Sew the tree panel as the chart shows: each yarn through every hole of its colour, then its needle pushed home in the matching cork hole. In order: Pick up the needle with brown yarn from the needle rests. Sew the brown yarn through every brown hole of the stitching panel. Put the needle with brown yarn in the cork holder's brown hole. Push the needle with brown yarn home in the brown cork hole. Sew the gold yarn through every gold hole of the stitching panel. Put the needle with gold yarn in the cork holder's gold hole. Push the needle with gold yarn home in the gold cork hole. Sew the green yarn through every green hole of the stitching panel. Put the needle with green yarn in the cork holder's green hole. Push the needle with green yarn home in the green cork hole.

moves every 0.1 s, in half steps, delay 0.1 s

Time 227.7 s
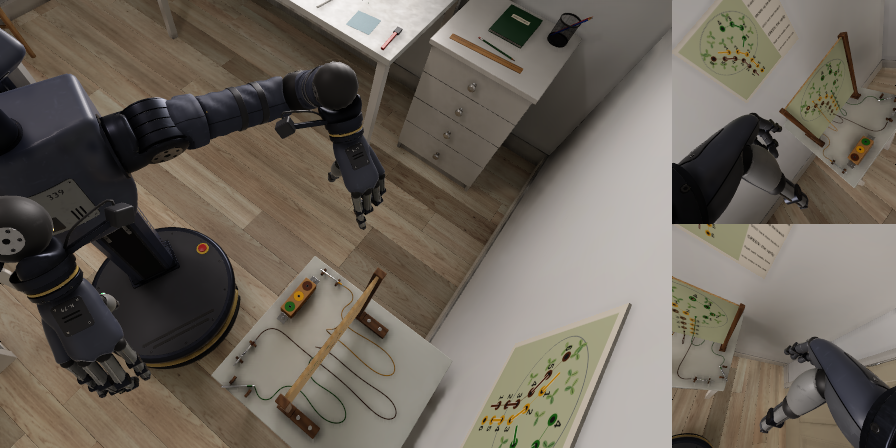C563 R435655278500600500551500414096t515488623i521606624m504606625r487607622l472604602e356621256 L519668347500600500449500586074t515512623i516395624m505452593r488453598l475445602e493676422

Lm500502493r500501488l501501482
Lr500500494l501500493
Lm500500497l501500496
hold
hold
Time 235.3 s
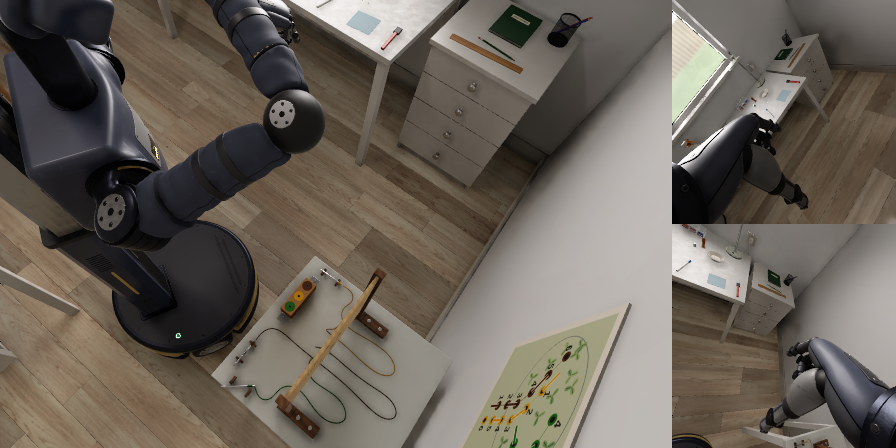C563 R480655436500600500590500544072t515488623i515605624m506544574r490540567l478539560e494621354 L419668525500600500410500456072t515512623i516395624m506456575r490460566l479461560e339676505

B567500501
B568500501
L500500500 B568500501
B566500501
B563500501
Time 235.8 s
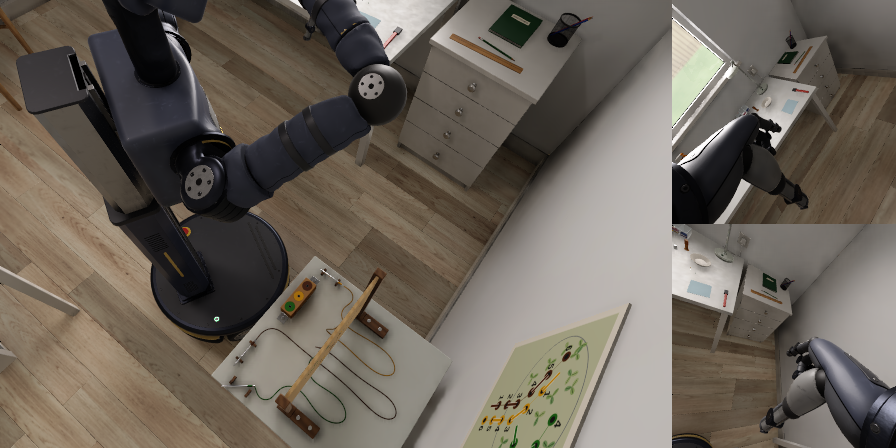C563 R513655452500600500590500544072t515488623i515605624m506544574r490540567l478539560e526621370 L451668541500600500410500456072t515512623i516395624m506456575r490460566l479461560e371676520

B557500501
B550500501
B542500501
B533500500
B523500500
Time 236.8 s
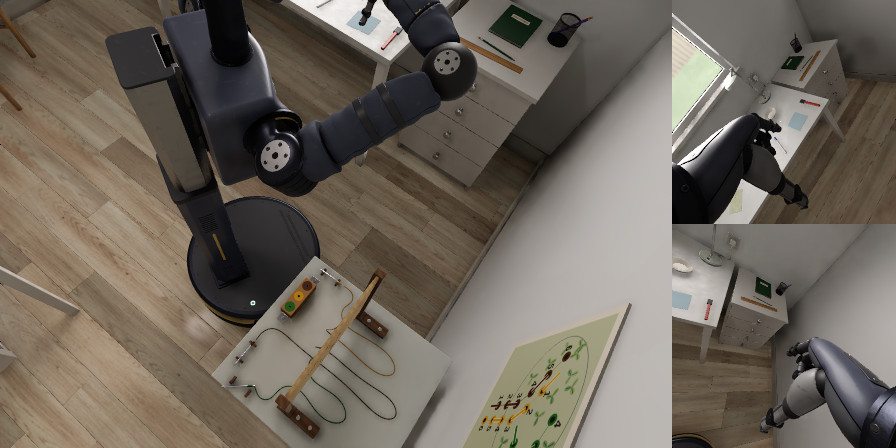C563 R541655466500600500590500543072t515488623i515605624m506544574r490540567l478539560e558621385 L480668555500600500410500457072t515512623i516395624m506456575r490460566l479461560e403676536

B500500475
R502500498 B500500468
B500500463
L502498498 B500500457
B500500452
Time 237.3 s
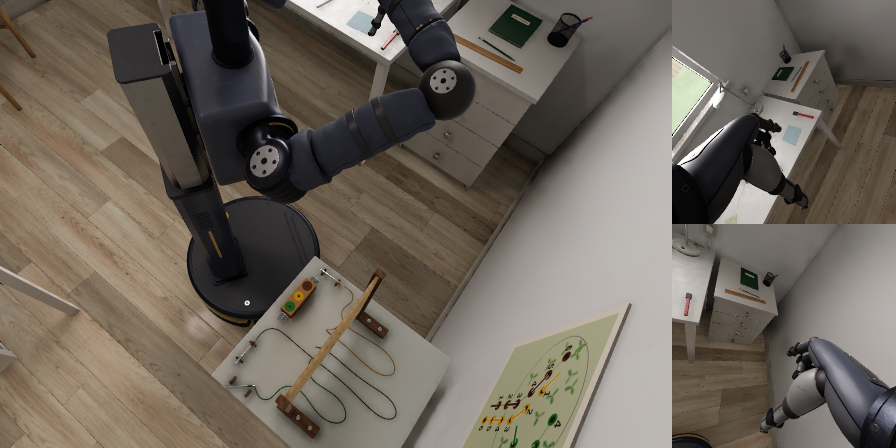C563 R548655455500600500594500533072t515488623i515605624m506544574r490540567l478539560e555621374 L497668551500600500406500467072t515512623i516395624m506456575r490460566l479461560e416676540

R502500498 B500500447
B500500442
B500500438
R500500498 B500500433
L500500498 B500500429
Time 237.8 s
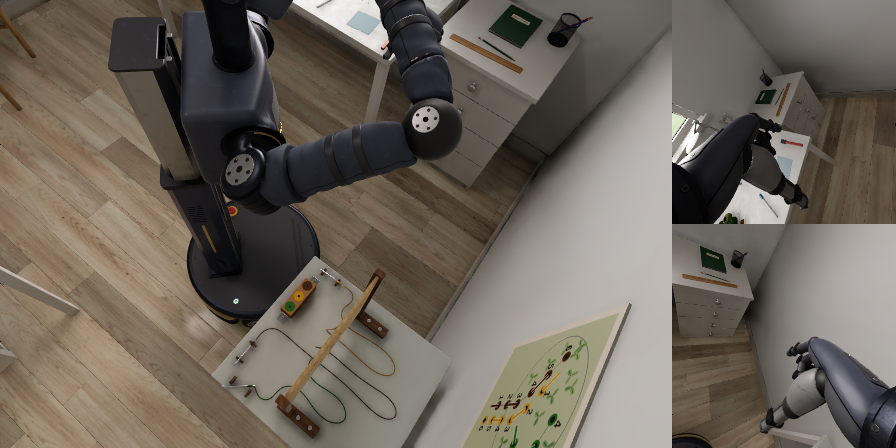C563 R556655433500600500599500512072t515488623i515605624m506544574r490540567l478539560e546621353 L527668537500600500401500488072t515512623i516395624m506456575r490460566l479461560e444675544

B500500426
B500500423
B500500420
B500500418
L500498498 B500500416
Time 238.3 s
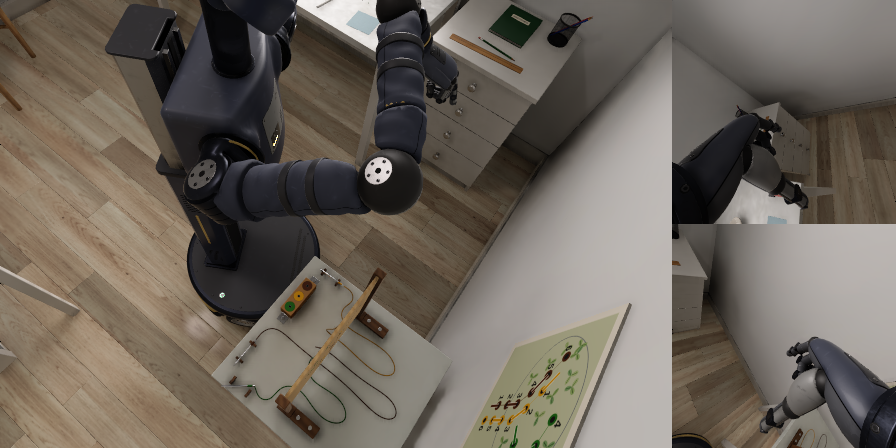C563 R560655401500600500599500484072t515488623i515605624m506544574r490540567l478539560e528621328 L561668510500600500401500516072t515512623i516395624m506456575r490460566l479461560e483675540

B500500415
B500500414
B500500413
B500500413
B500500414
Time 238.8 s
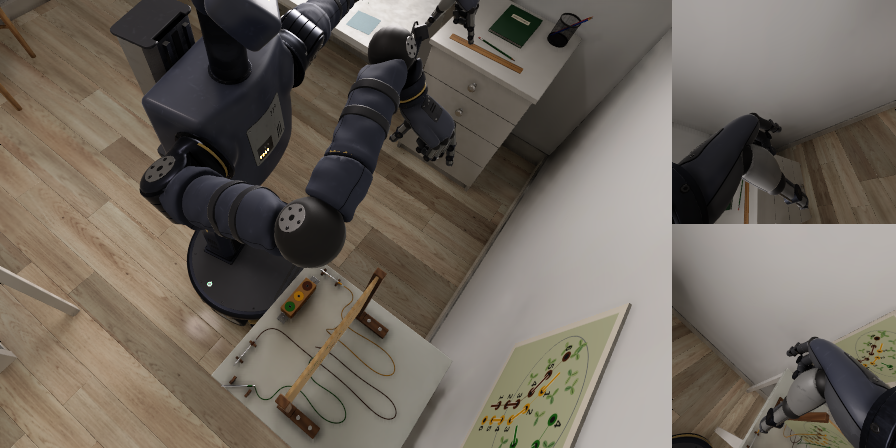C563 R553655367500600500588500453072t515488623i515605624m506544574r490540567l478539560e500621308 L589668469500600500412500547072t515512623i516395624m506456575r490460566l479461560e524675523

B500500416
B500500417
B500500419
B500500421
B500500424
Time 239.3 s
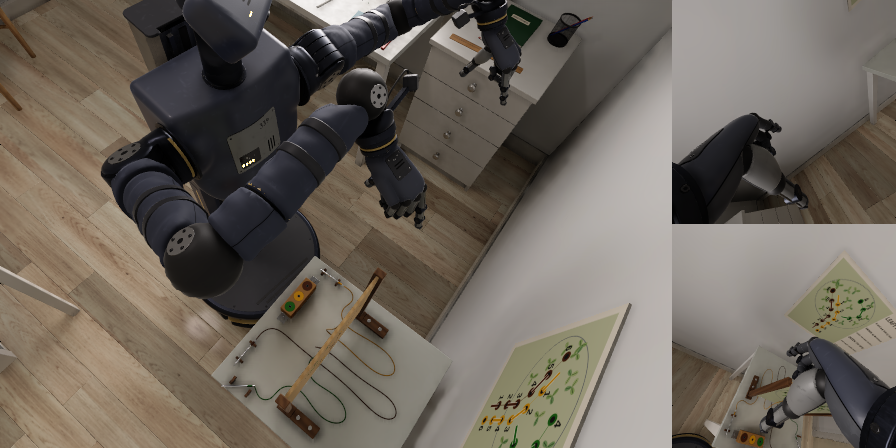C563 R536655337500600500570500429072t515488623i515605624m506544574r490540567l478539560e467621297 L601668423500600500430500572072t515512623i516395624m506456575r490460566l479461560e556675494

B500500427
B500500432
L500500502 B500500436
B500500440
B500500445
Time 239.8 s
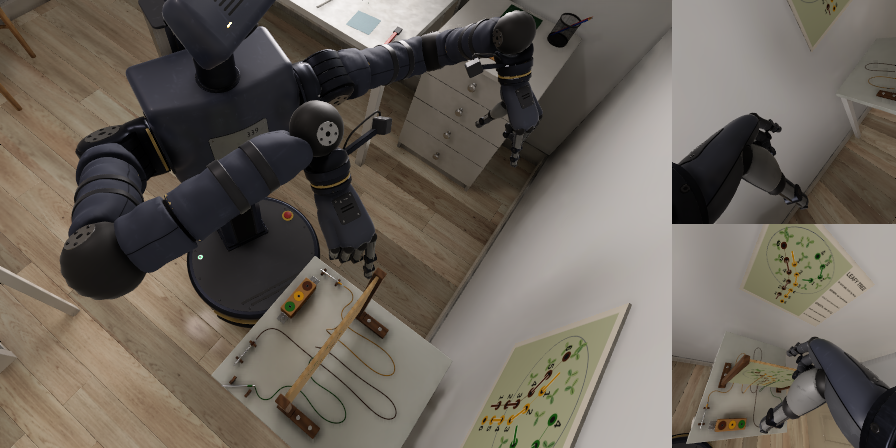C563 R516655317500600500549500413072t515488623i515605624m506544574r490540567l478539560e438621296 L601668384500600500451500587072t515512623i516395624m506456575r490460566l479461560e576675463

B500500450
B500500455
L500500502 B500500461
B500500467
R502500502 B500500473
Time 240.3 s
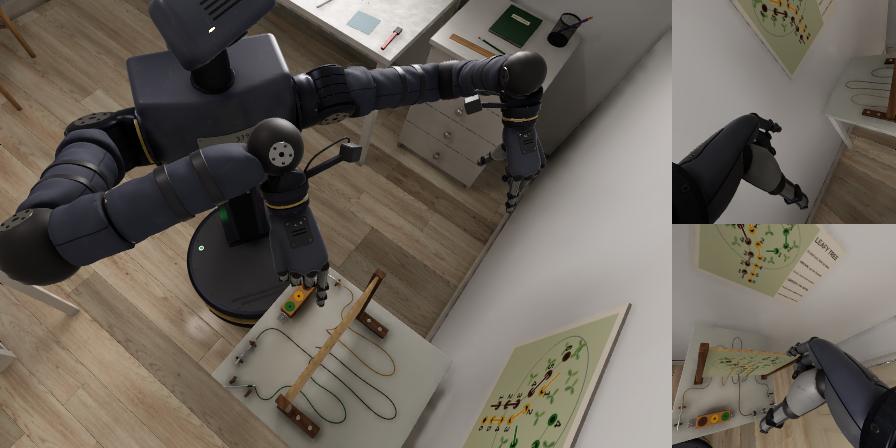C563 R499655307500600500534500406072t515488623i515605624m506544574r490540567l478539560e418621300 L595668358500600500467500594072t515512623i516395624m506456575r490460566l479461560e584675439

L500500502 B500500479
B500500485
L500500504 B500500491
hold
hold
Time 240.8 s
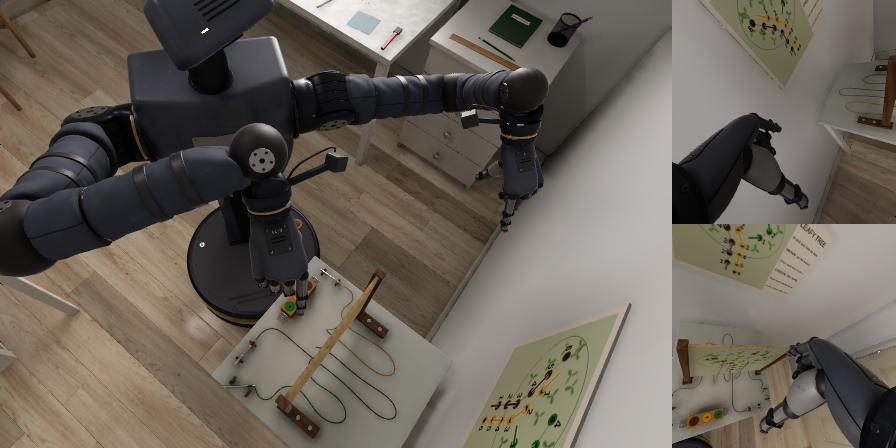C563 R494655304500600500528500404072t515488623i515605624m506544574r490540567l478539560e411621303 L592668350500600500472500596072t515512623i516395624m506456575r490460566l479461560e586676429

hold
hold
hold
hold
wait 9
R498500500
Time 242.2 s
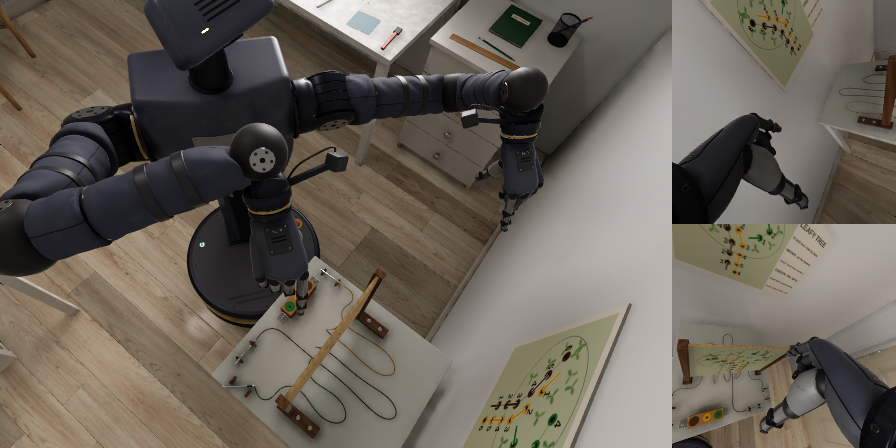C563 R494655304500600500528500404072t515488623i515605624m506544574r490540567l478539560e411621303 L592668350500600500472500596072t515512623i516395624m506456575r490460566l479461560e586676429

hold
hold
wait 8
R484502503513510487500t500505502i500489502e468494500 L485506485488514509500t500495501i500505501
R468504508527520475500t500512501i500483498e440502493 L472512469475530519500t500488501i500511501
R460506508535526472500i500484497e435520485 L468514464469534524500t500488501i500512501
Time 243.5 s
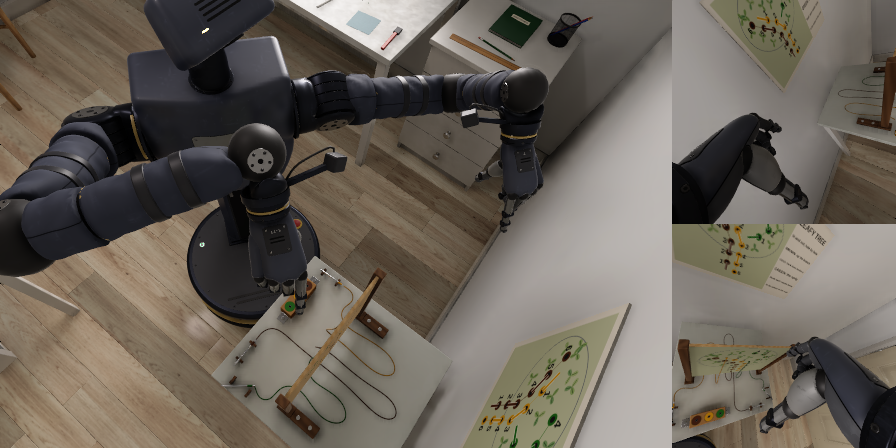C563 R493655305503600504525503403070t515489623i515603624m506544574r490540567l478539560e408621302 L591669349498600497476502597070t515511623i516396624m506456575r490460566l479461560e586677429

R462512508537528476500t500511499i500488488e445532483 L468512464469534524500t500489499i499513494
R468516510539528480500t500510494i501488484e453534484 L470514464469536524500t500490493i500513487
R475522511539528484500t500512487i501489487 L470514466469536522500t500487485i501513483
R477526511540530490500t500512484i501490494 L470514468471536522500t500489484i501511488
R479530511540530494500t501511487i501491499 L468512466471536522500t501490489i501511495
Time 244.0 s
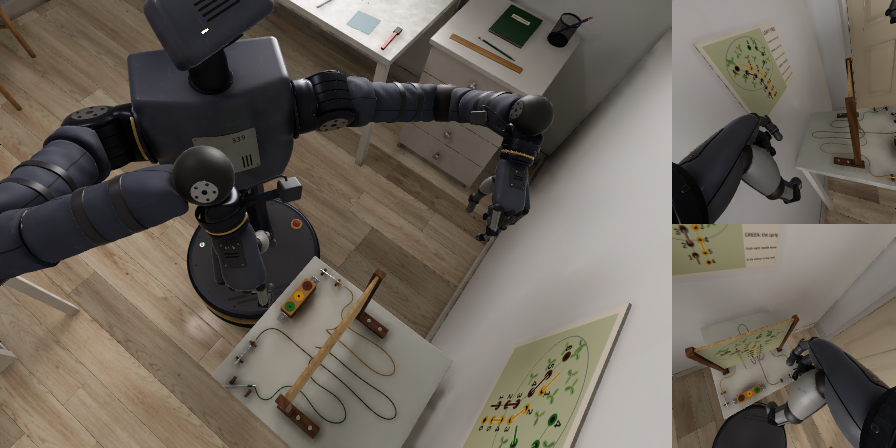C563 R485659308529590532504532405037t516509619i516577609m506544574r490540567l478539560e394628298 L582672338472593475506528596038t515491618i516419613m506456575r490460566l479461560e583687430

R483536511540532500500t501512493i501490500 L466512462471536522500t501488495i501510499
R487542511538532504500t501510498i500495500 L462512460471536522500i501511500
R491548511537532510500t501509500i500498500 L456512456471538522500t501489499i500505500
R493552512535534514500t500502499i501496498m500500499r500500498l501500499 L449510451473538521500i501505500
R497556510531534516500t500497500i500498500m501500500r500500499l501500500 L439510443477536517500
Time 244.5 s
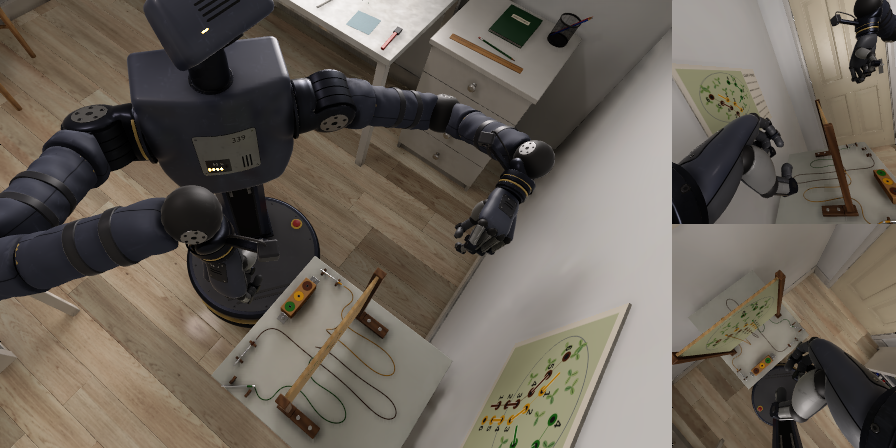C563 R481668312541576551477563426015t517525607i517566608m506544574r490540567l478539560e390637295 L570675327445577467529555579014t517475607i517435608m506456575r490460566l479461560e583691425

R498560508527534519500t500501500m500500501 L429512436481532515500t500503500i501503499l500500499
R500562506523536523500m500500501r500500501 L420512430487528511500t500503500i500501500
R502564504521538527500t501504500e528510495 L414510426490522509500t500500499i500503499
R502566502515540527500t501503499i501496499m500500499e530506496 L410510427496516504500t501491496i501509496m500500497r500500498l500500498
R502564500510540530500t501510496i502489495m500500497r500500498l500500498e534508496 L412510431500512502500t501497500i499500500m500500499r500500501l501500500
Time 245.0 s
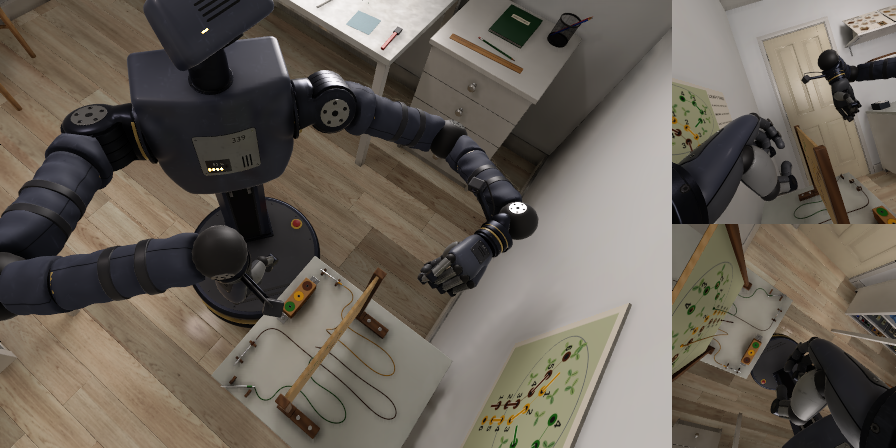C563 R481684315545571554443570456012t517528606i517565608m506544575r490540566l479539560e395642293 L551677310427564474541570559011t517473606i518438608m506456574r490460566l479461559e585695405

R500562498504540530500t500502499i500498499m500500499r500501500l500501500e536512496 L429506444500508502500t500499501i499497501m500500501r500500501l500500501
R500562494500540530500t500499501i499504501m500500501l500500501e534512496 L450506459502504500500m500500502
R498558492495542528500r500500501l500500501e532508498 L473504479502500500500
R498554492491542528500e532502500
R495552490489542527500e532500502
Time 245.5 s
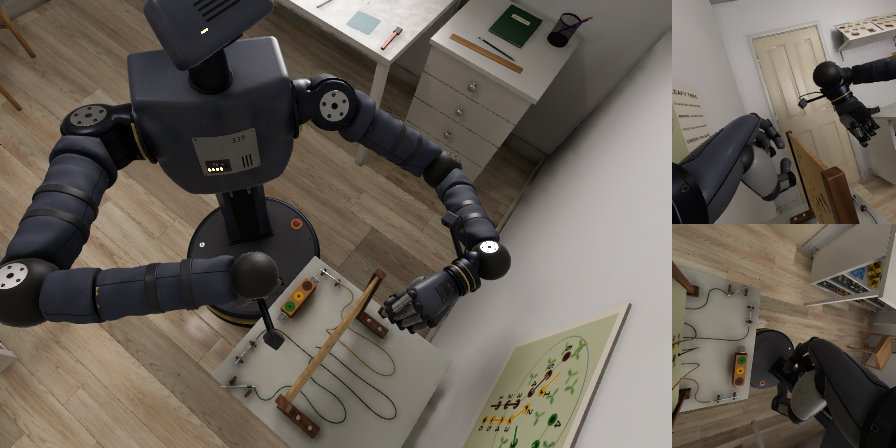C563 R481702313543581539415551486008t518530606i518563607m506543574r490540566l479539560e404645292 L534679297425563480544570556007t517469606i518437608m506457574r490460566l478461560e581700389

R493548486487540525500
R489544483483540525500
R487542481481540525500
R487540479479540523500e528514501
R487538479477540523500
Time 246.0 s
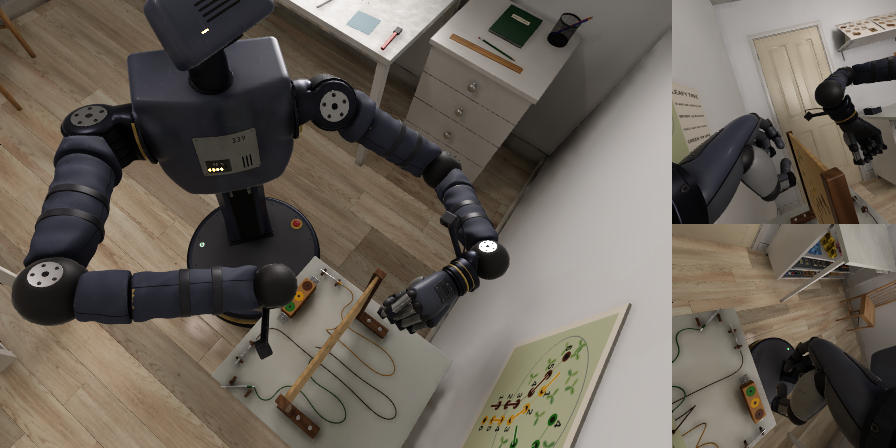C563 R478715308532594513406530516009t518530606i518564607m506543574r490540566l479539560e412645293 L534679297425563480544570557007t517469606i518437608m506457574r490460566l478461560e581700389

R483534477475540523500
R481530475473538521500
R479528473473538519500
R477528473473536519500
R476526471471536522500
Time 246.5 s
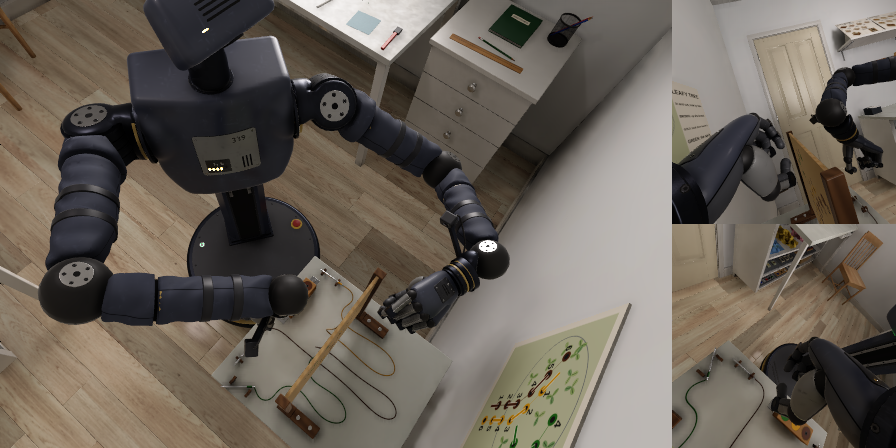C563 R473725300511598482412518545009t518530606i518564607m506543574r490540566l479539560e419647294 L534679297425563480544570557007t517469606i518437608m506457574r490460566l478461560e581700389

R476522471471534520500
R485514481481522513500
R494506494492508504500
R498500500
hold
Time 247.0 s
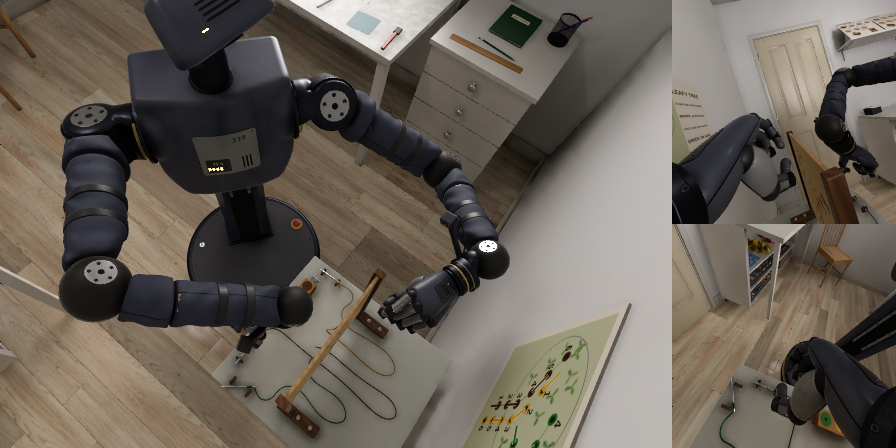C563 R468729294491592463422517561009t518530606i518564607m506543574r490540566l479539560e424648295 L534679297425563480544570557007t517469606i518437608m506457574r490460566l478461560e581700389

hold
hold
hold
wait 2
L500500500
R500508500e500506500 L500508500e500508498
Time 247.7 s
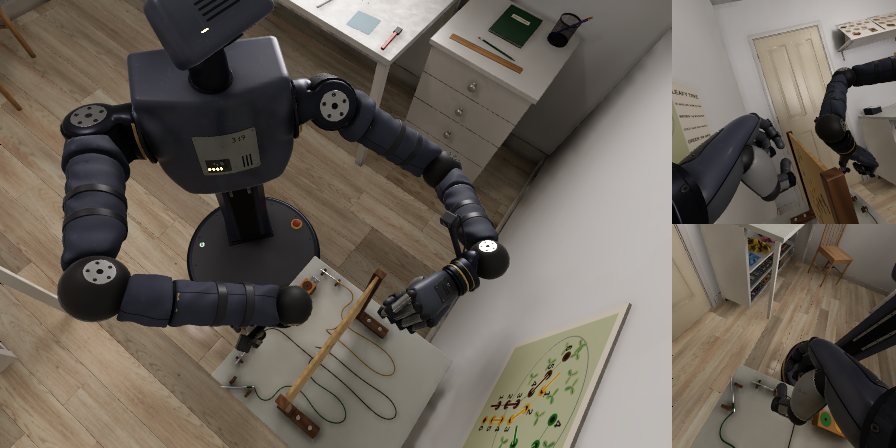C563 R468729294492593463422517561009t518530606i518564607m506543574r490540566l479539560e424648295 L534679297425563480544570557007t517469606i518437608m506457574r490460566l478461560e581700389

R500522500e500522500 L500522500e500524498
R500538500e500538500 L500538500e500538500
R500550500e502546500 L500550500e498546500
R500552500e502548500 L500550500e498546502
R500546500e502544500 L500546500e500542500
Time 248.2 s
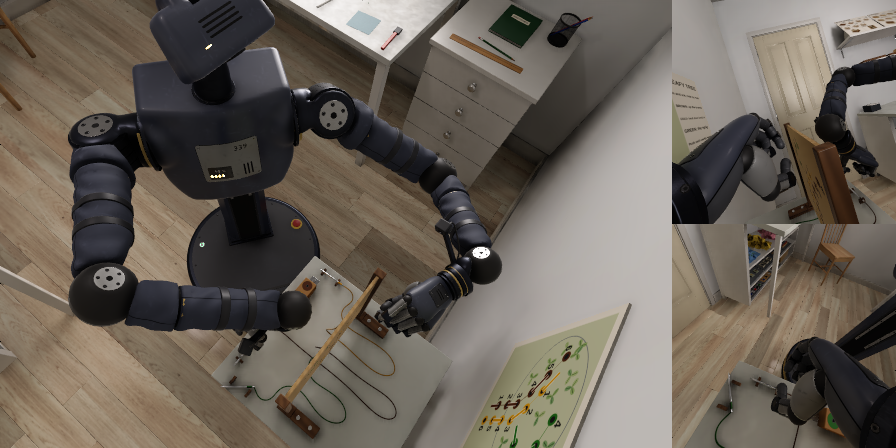C563 R468738294492593463422517561009t518530606i518564607m506543574r490540566l479539560e424655295 L534688297425563480544570557007t517469606i518437608m506457574r490460566l478461560e581707389

R500540500e500542500 L500542500e500540500
R498538500e500540500 L500538500e500540498
R498540500e500540500 L498538500e500540498
R500534500e500536500 L498534500e502538498
R500520500e498526500 L500520500e502528496
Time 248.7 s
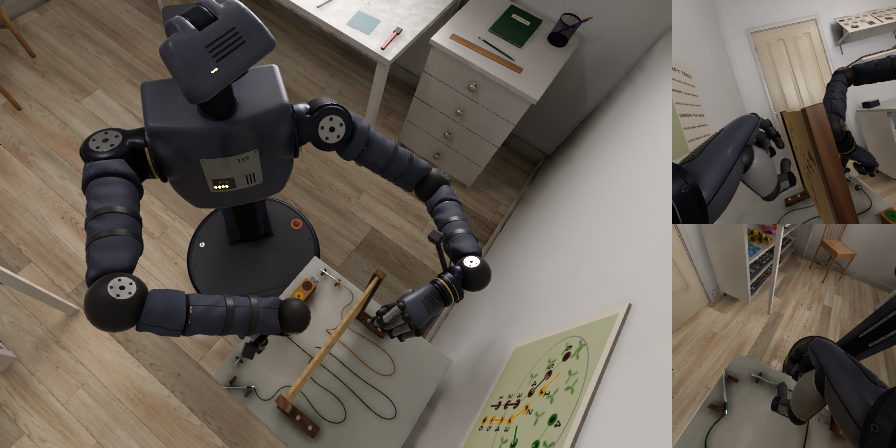C563 R467750294492593463422517561009t518530606i518564607m506543574r490540566l479539560e424667295 L534699297425563480544570557007t517469606i518437608m506457574r490460566l478461560e581718389

L500506502e502512498
Le502500500
hold
hold
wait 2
L500500500
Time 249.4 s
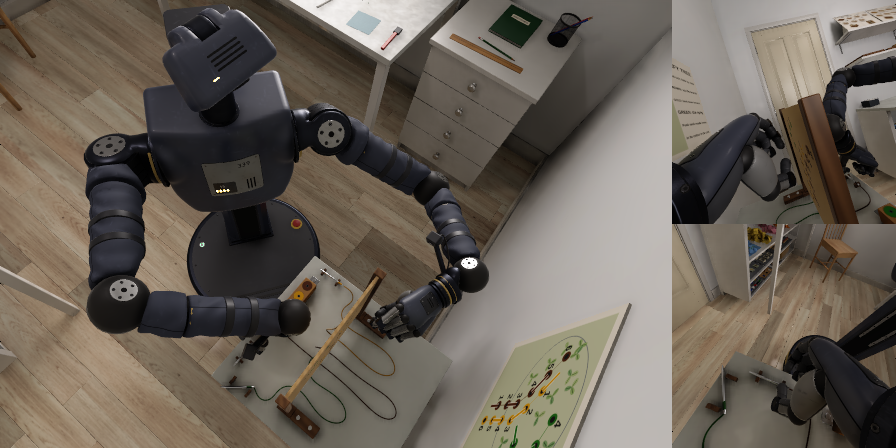C563 R468751294492593463422517561009t518530606i518564607m506543574r490540566l479539560e424670295 L534701297425563480544570557007t517469606i518437608m506457574r490460566l478461560e581722389

hold
hold
hold
hold
hold
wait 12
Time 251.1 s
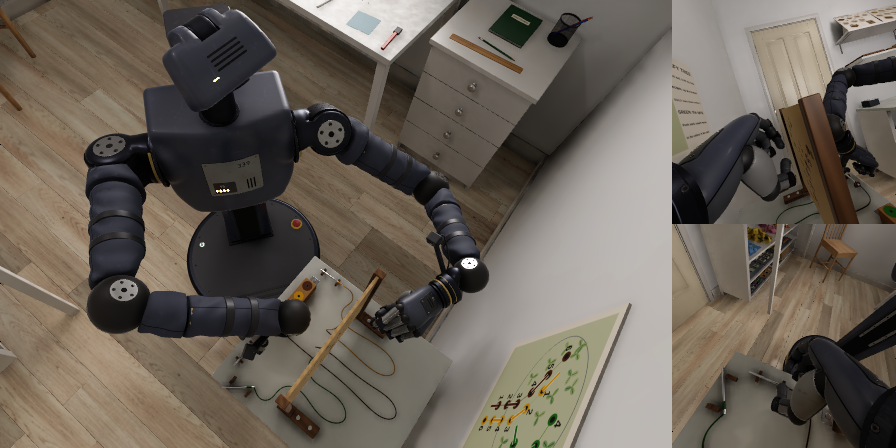C563 R468751294492593463422517561009t518530606i518564607m506543574r490540566l479539560e424670295 L534701297425563480544570557007t517469606i518437608m506457574r490460566l478461560e581722389

hold
hold
hold
hold
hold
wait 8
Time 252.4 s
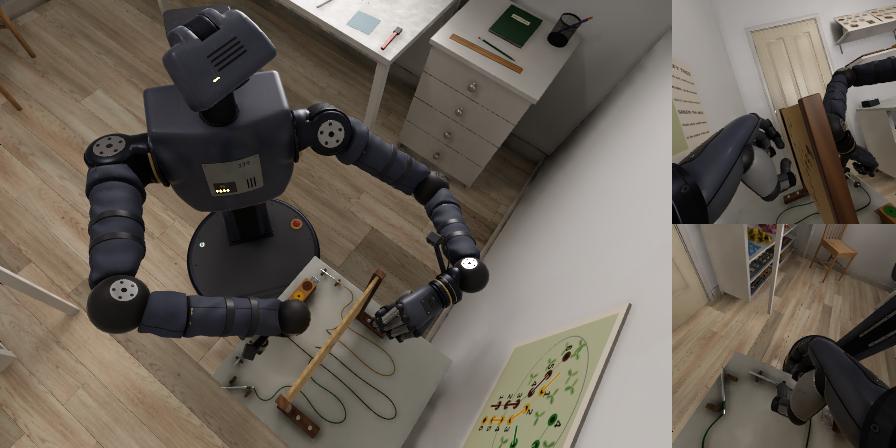C563 R468751293492593463422517561009t518530606i518564607m506543574r490540566l479539560e424670295 L534701297425563480544570557007t517469606i518437608m506457574r490460566l478461560e581722389

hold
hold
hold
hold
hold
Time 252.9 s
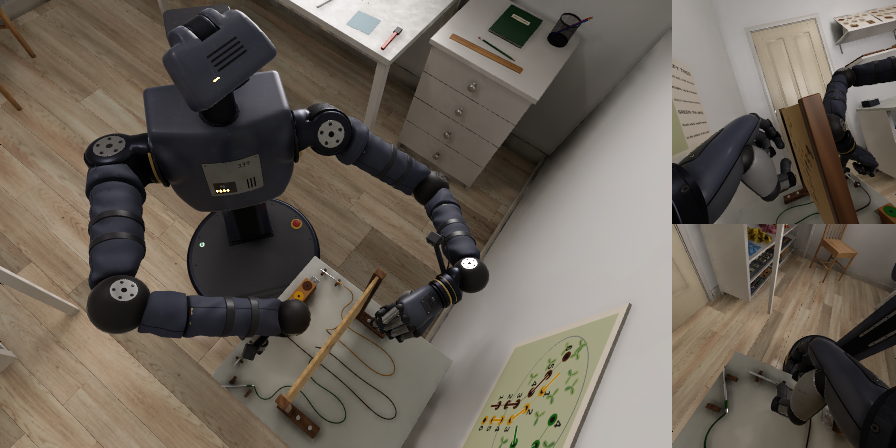C563 R468751293492593463422517561009t518530606i518564607m506543574r490540566l479539560e424670295 L534701297425563480544570557007t517469606i518437608m506457574r490460566l478461560e581722389

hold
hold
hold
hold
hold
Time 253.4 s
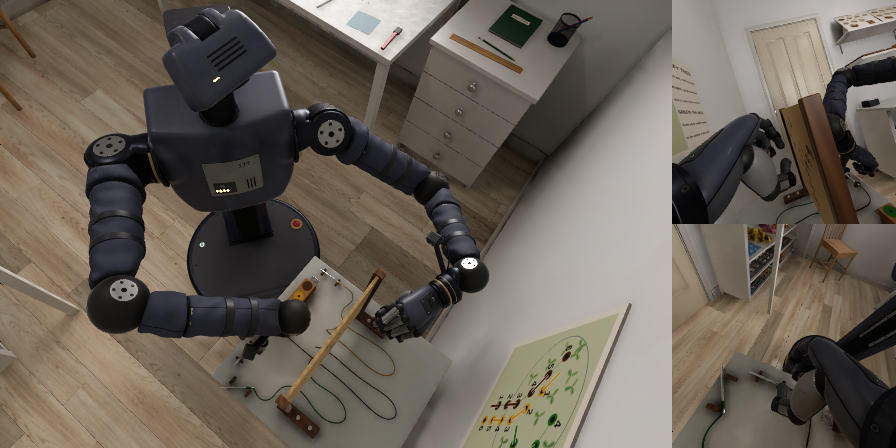C563 R468751293492593463422517561009t518530606i518564607m506543574r490540566l479539560e424670295 L534701297425563480544570557007t517469606i518437608m506457574r490460566l478461560e581722389

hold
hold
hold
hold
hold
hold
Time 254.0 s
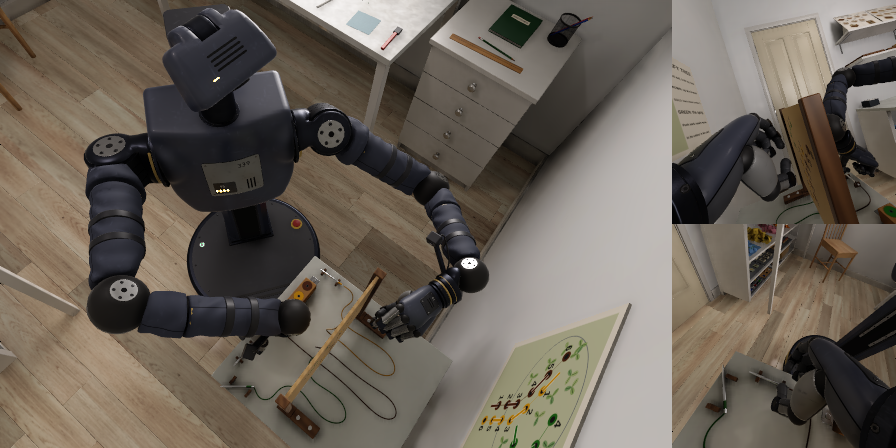C563 R468751294492593463422517561009t518530606i518564607m506543574r490540566l479539560e424670295 L534701297425563480544570557007t517469606i518437608m506457574r490460566l478461560e581722389

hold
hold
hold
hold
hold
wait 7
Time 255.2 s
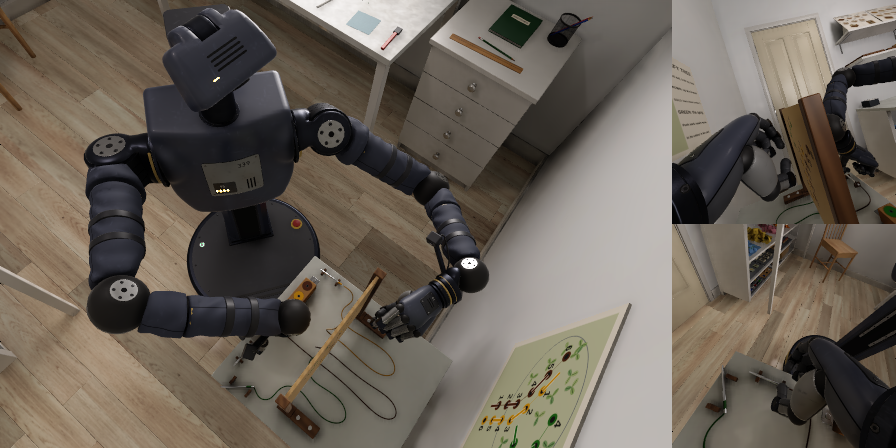C563 R468751293492593463422517561009t518530606i518564607m506543574r490540566l479539560e424670295 L534701297425563480544570557007t517469606i518437608m506457574r490460566l478461560e581722389

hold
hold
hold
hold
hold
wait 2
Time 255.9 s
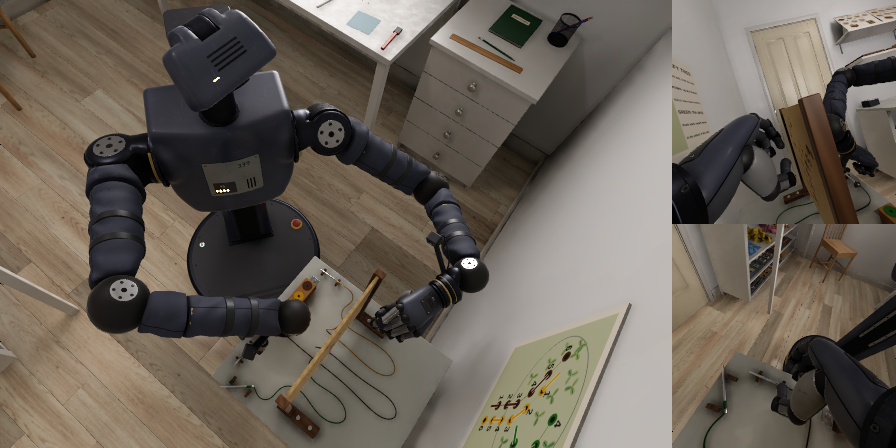C563 R468751293492593463422517561009t518530606i518564607m506543574r490540566l479539560e424670295 L534701297425563480544570557007t517469606i518437608m506457574r490460566l478461560e581722389

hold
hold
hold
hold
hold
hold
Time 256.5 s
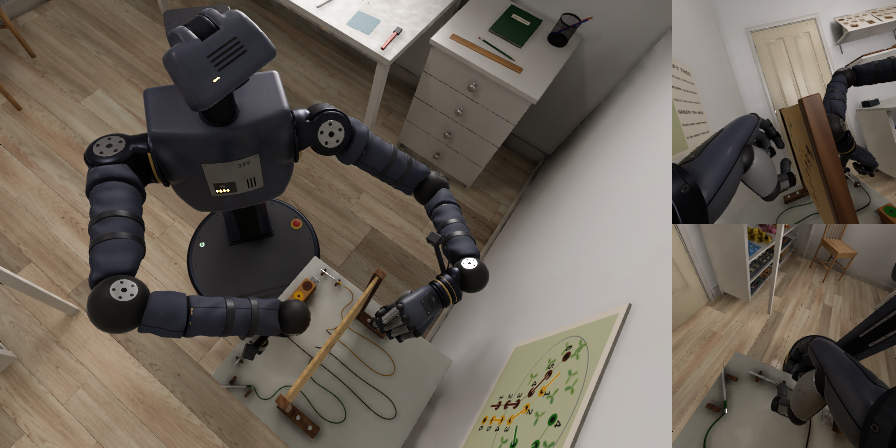C563 R468751293492593463422517561009t518530606i518564607m506543574r490540566l479539560e424670295 L534701297425563480544570557007t517469606i518437608m506457574r490460566l478461560e581722389

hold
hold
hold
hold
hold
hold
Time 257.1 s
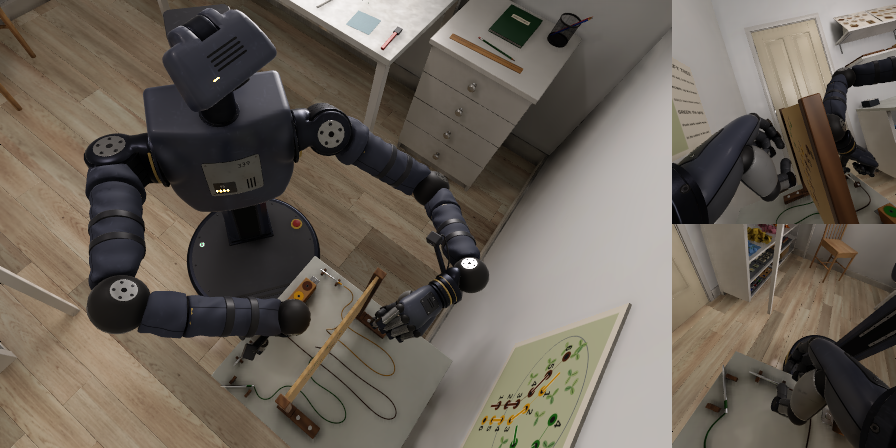C563 R468751293492593463422517561009t518530606i518564607m506543574r490540566l479539560e424670295 L534701297425563480544570557007t517469606i518437608m506457574r490460566l478461560e581722389

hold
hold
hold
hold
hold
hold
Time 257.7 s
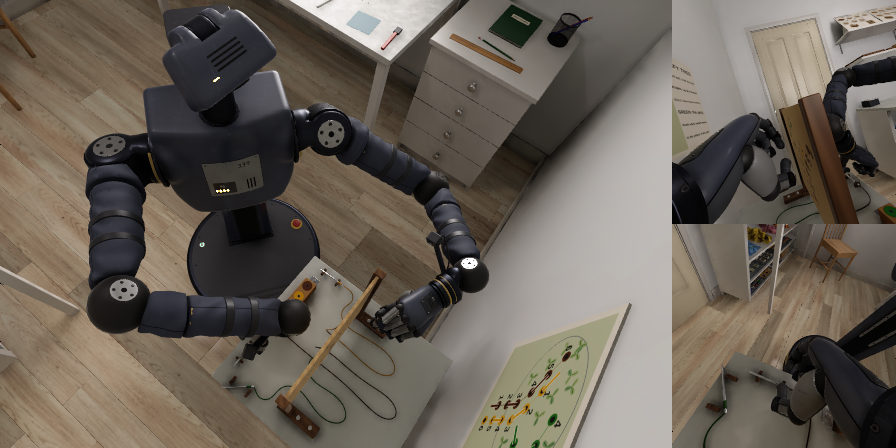C563 R468751294492593463422517561009t518530606i518564607m506543574r490540566l479539560e424670295 L534701297425563480544570557007t517469606i518437608m506457574r490460566l478461560e581722389

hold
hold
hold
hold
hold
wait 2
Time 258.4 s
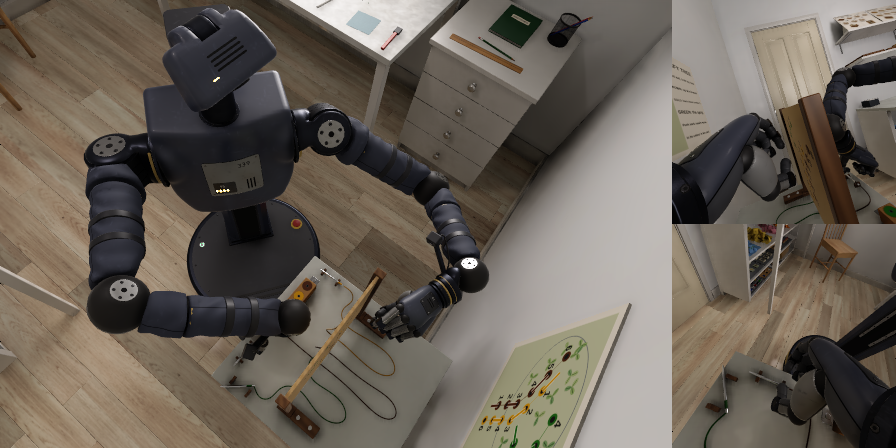C563 R468751293492593463422517561009t518530606i518564607m506543574r490540566l479539560e424670295 L534701297425563480544570557007t517469606i518437608m506457574r490460566l478461560e581722389

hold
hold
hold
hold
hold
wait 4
